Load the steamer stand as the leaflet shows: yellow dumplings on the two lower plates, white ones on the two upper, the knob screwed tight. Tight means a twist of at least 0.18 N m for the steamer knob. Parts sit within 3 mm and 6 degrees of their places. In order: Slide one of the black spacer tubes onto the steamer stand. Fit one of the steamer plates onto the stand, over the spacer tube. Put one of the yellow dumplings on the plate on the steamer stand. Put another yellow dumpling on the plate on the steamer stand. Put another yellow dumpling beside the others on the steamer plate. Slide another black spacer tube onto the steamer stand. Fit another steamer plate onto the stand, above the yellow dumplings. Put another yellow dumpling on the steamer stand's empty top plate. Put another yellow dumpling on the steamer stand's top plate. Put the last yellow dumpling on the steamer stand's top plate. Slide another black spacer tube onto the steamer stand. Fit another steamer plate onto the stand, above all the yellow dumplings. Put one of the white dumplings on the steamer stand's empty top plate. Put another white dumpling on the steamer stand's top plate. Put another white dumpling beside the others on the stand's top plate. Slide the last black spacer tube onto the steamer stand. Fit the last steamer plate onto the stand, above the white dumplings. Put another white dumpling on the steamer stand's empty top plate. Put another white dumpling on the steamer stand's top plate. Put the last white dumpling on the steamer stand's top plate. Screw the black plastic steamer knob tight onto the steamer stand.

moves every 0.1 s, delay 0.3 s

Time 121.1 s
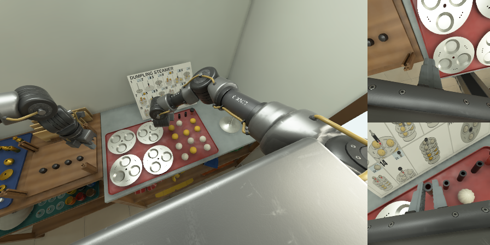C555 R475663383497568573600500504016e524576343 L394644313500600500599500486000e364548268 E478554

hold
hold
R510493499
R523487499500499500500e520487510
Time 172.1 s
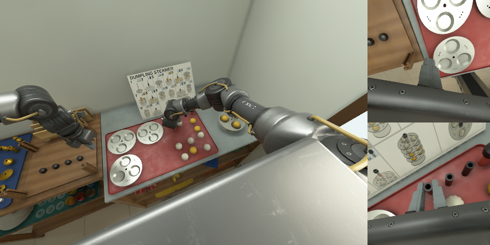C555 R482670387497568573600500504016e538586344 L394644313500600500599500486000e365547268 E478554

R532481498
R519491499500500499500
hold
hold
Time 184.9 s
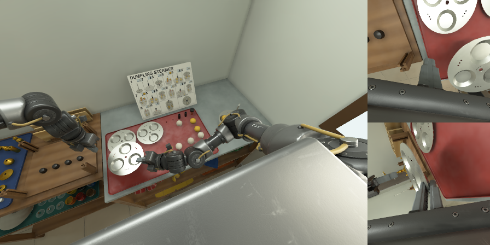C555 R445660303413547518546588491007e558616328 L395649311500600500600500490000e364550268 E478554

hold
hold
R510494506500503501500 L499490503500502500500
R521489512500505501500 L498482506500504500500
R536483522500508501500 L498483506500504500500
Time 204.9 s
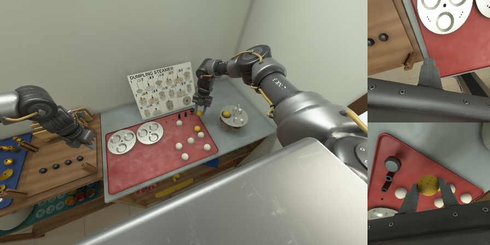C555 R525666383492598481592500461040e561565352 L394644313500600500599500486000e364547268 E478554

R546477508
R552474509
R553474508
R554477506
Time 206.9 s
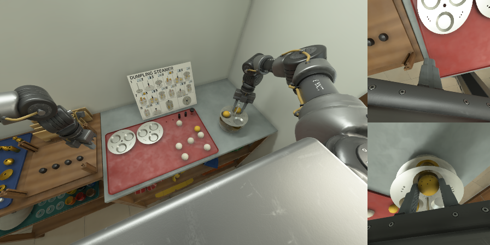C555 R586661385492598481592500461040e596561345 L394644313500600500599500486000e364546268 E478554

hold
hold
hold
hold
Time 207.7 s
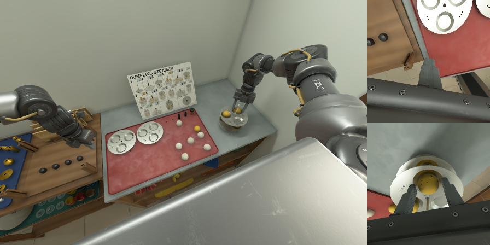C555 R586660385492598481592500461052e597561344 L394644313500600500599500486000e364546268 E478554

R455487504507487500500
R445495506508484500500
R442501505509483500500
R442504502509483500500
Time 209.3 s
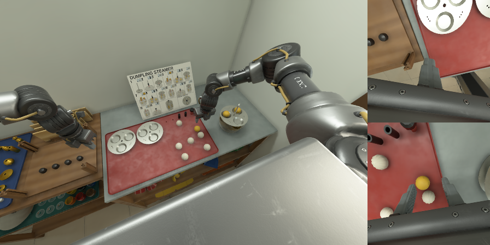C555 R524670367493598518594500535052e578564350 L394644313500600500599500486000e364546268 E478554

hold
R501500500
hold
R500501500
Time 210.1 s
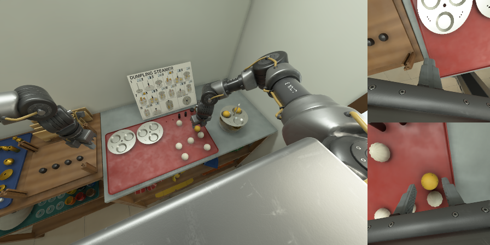C555 R522677366493598519593500537052e576569350 L394644313500600500599500486000e364546268 E478554

R500513501501499500500e497506499
hold
R500501500
hold
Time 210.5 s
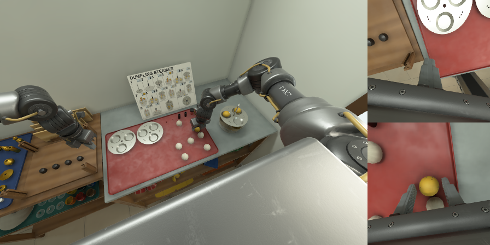C555 R522684366493598519593500537052e573574349 L394644313500600500599500486000e364547268 E478554

hold
R500499500500500500483
hold
hold
hold
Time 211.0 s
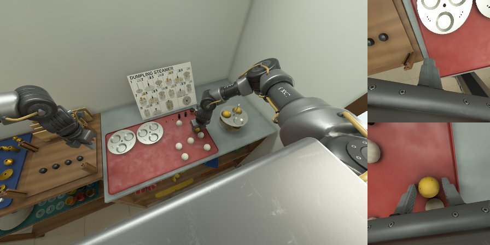C555 R522684366493598520593500538052e573574349 L394644313500600500599500486000e364547268 E478554

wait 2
R500493500500500500494
R500481499
R505466500
R514455500
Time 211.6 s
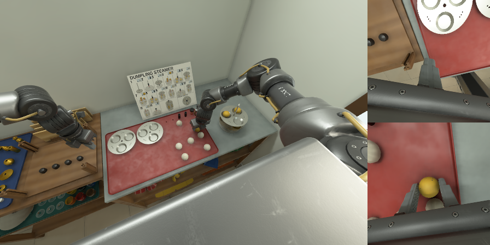C555 R522684366493598520593500538040e573574349 L394644313500600500599500486000e364547268 E478554

R522457500
R526468499
R521483499
R512493500
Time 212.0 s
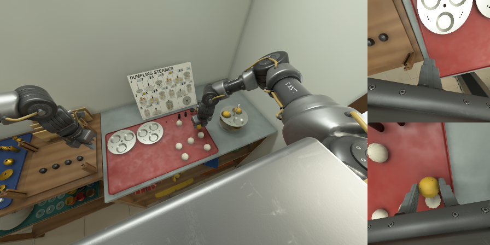C555 R525671366492598520593500538040e581564349 L394644313500600500599500486000e365547268 E478554

hold
hold
hold
R510494500
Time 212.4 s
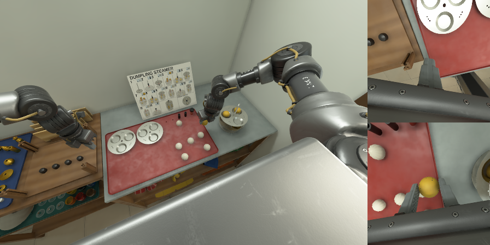C555 R532665366492598520593500538040e587561348 L394644313500600500599500486000e364547268 E478554

R521487500e521488494
R536479501e536481488
R546475500
R553475500
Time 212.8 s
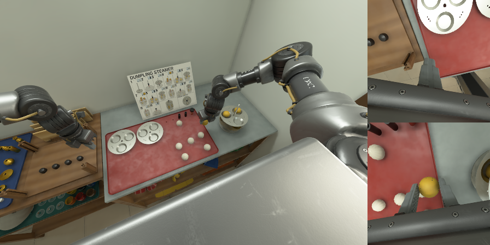C555 R534664366493598520593499538040e591559347 L394644313500600500599500486000e365547268 E478554

R556478500
R558482500
R559487500
R559492500
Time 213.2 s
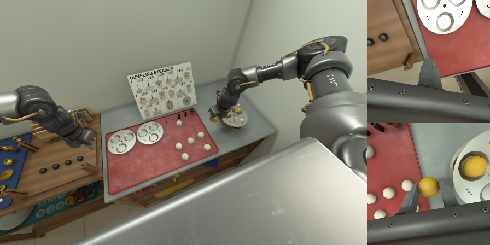C555 R554654366492598520593500538040e609553339 L394644313500600500599500486000e364547268 E478554

R557498500
R543514501
R527529501
R511532501
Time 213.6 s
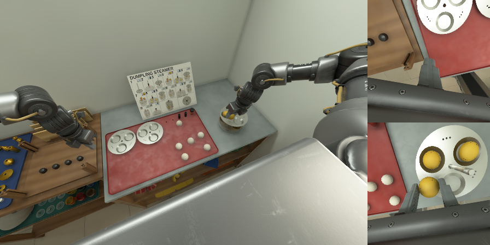C555 R573650366492598519593500538040e626552325 L394644313500600500599500486000e364547268 E478554

R503523501
R499511500
R500503499
hold
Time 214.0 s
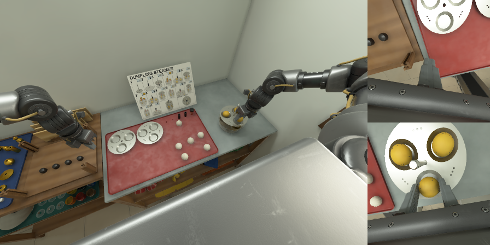C555 R583660366493598519593500538040e628556323 L394644313500600500599500486000e364547268 E478554

hold
hold
hold
hold
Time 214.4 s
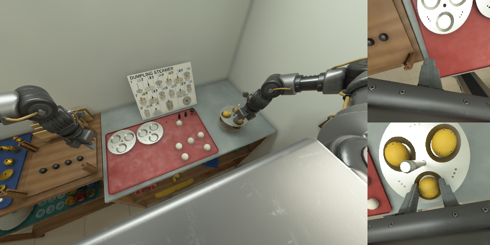C555 R583661367493598519593500538040e628556323 L394644313500600500599500486000e364547268 E478554

R499499500
hold
hold
hold
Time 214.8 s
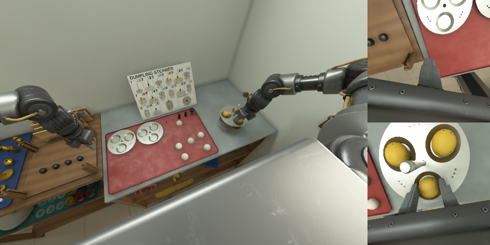C555 R583661366493598519593500538040e628556323 L394644313500600500599500486000e364547268 E478554

R500500500500500501514
R500500500500500501512
hold
R500500500
R500498500
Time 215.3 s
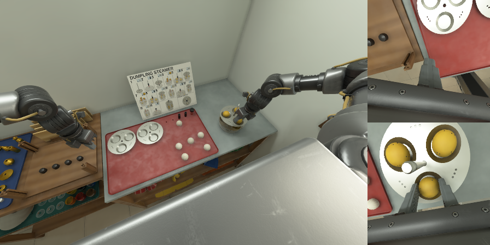C555 R583661367492598519593500538051e628556323 L394644313500600500599500486000e364547268 E478554

R499487500
R495475500501501500500
R478474502504503500500
R458481505507504501500
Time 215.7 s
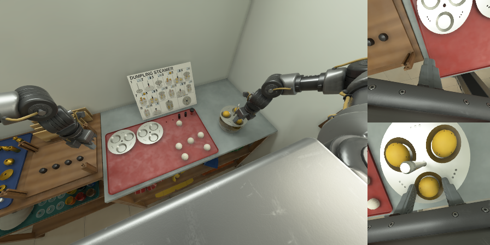C555 R583661367492598519593500538052e628556322 L394644313500600500599500486000e364547268 E478554

R443492508510505502500
R439499510511506502500
R438504511511507502500
R439506512511507503500e450508536
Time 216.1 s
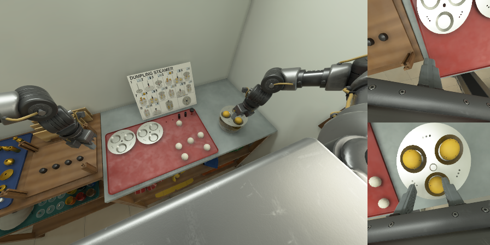C554 R572652368492596526594499534052e624554327 L394644313500600500599500486000e364547269 E478554

R440508513512506503500
R441510515512506503500
R442512516511506502500
R441512517511506502500
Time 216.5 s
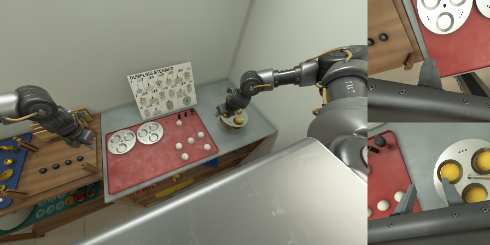C555 R547654373492590542597498524052e606558340 L394644313500600500599500486000e364547268 E478554

R441512517512506502500
R442512516512506502500e432521513
R443512516512507502500
R443511516511507503500
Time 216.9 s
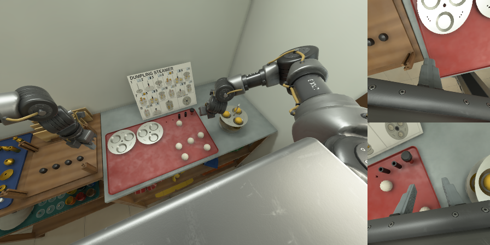C555 R527658378493584554598497517052e582566349 L394645313500600500599500486000e364547268 E478554

R445515516511506503500
R449518515510505502500
R462522511508504501500
R478522506505503501500
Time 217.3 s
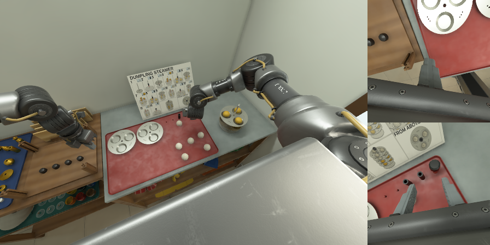C555 R503664385496574567600499507052e558574350 L394644313500600500599500486000e365547268 E478554

R492516503
R499507501501500500500
hold
hold
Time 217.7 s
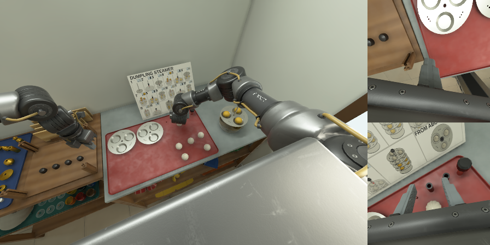C555 R492672388498568573600500503052e545583346 L394645313500600500599500486000e365547268 E478554

hold
hold
hold
R501500500
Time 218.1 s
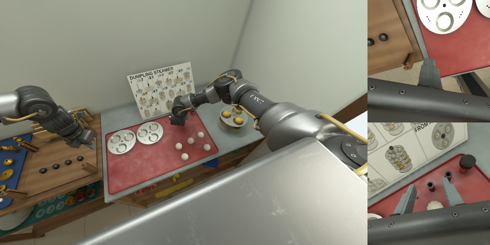C555 R492672388498568573600500503052e544583346 L394644313500600500599500486000e364547268 E478554

hold
hold
hold
R500500500500500500481
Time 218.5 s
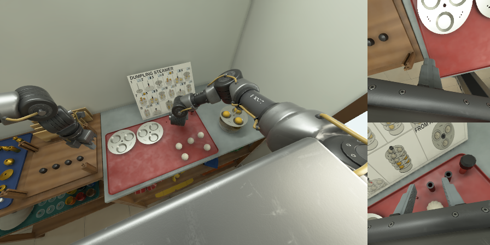C555 R492672388498568573600500503052e545583346 L394644313500600500599500486000e364547268 E478554

hold
hold
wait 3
R500501500
R500509503
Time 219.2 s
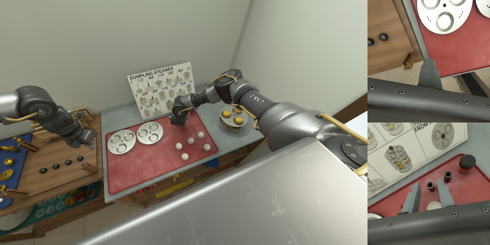C555 R492672388498568573600500503033e545583346 L394644313500600500599500486000e364547268 E478554

R501518506
R501523508
R501521508
R500513506
hold
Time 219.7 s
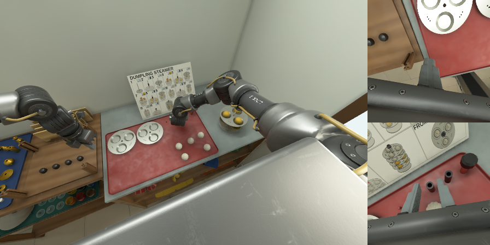C555 R492676390498568573600500503033e543585345 L394644313500600500599500486000e364547268 E478554

hold
hold
hold
R500500500500500500476
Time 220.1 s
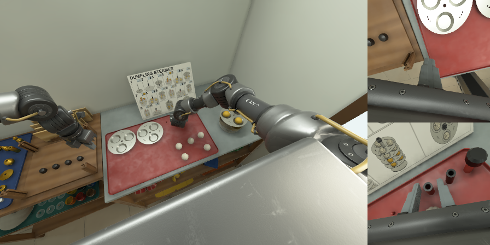C555 R492681392498568573600500503033e542587344 L394644313500600500599500486000e364547268 E478554

hold
hold
hold
hold
hold
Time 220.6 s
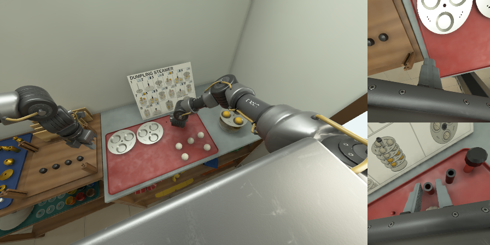C555 R492681392498568573600500503016e542587344 L394644313500600500599500486000e364547268 E478554

R500495500
R500486500e502489505
R501473500
R503461499
R512455498500500500500
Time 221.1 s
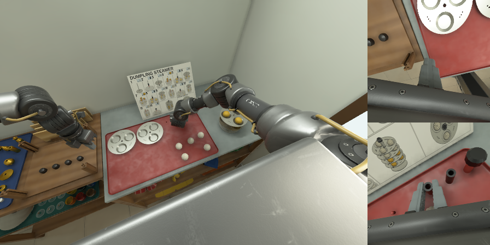C555 R492678392497568573600500503016e542586345 L394644313500600500599500486000e364547268 E478554

R526454497500499500500
R535462496
R535474495500499500500
R525486496
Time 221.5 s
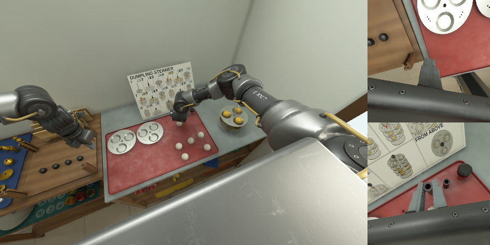C555 R496663391497568573600500504016e551576349 L394644313500600500599500486000e365547268 E478554

R513494498
R503498500
hold
hold
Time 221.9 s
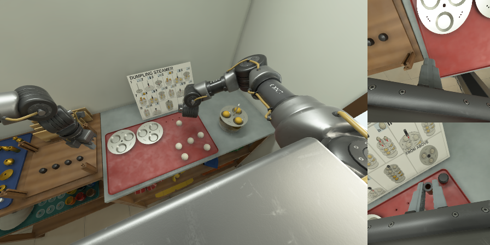C555 R506656390496568573600500505016e561571351 L394644313500600500599500486000e364547268 E478554

R510495498
R522489496500499500500e520487501
R537481494
R547476492500498500500
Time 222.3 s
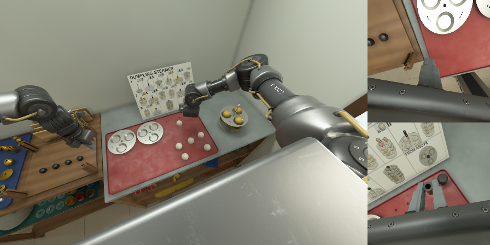C555 R507655389496568573600500505016e562571351 L394644313500600500599500486000e365547268 E478554

R553474491
R554472492500498500500
R553472492
R553473492500498500500
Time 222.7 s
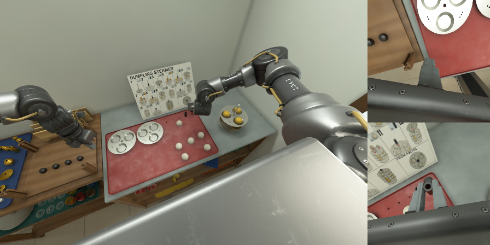C555 R523647387495568573600500507016e579563350 L394644313500600500599500486000e364547268 E478554

R553473491500498500500e569481467
R554472491500498500500e570483459
R554473491500498500500
R555475491
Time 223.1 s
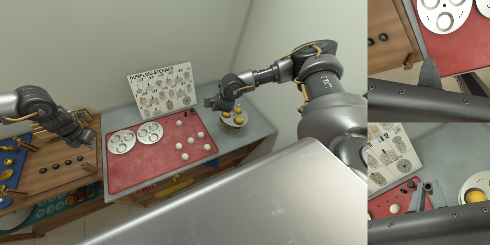C555 R543637384493568573600500509016e605555341 L394644313500600500599500486000e364547268 E478554

R555483492
R554491492500499500500
R547500493
R534503495
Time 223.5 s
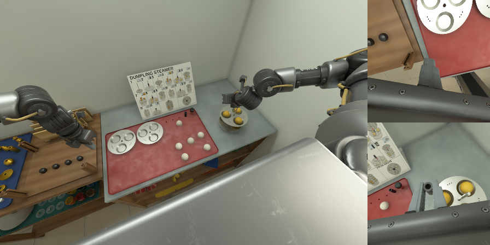C555 R564628380492568573599500511016e629553321 L394644313500600500599500486000e364547268 E478554

R518504497
R507502499501500500500
hold
hold
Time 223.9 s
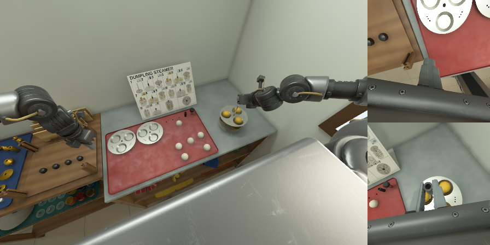C555 R578629378491568572599500512016e641555306 L394644313500600500599500486000e364547268 E478554

hold
R500501499
R500502500
R500505500
